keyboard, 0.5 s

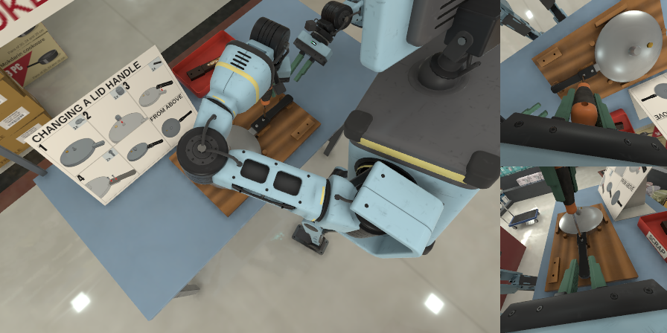R 135 824 619, -57 54 -62, -73 0 68, 20. L 41 756 509, 0 100 -1, -100 0 -7, 33. Base. Camera 952, 0 94 35, 100 0 0

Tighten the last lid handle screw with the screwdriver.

L> d1 w2 q62 x32
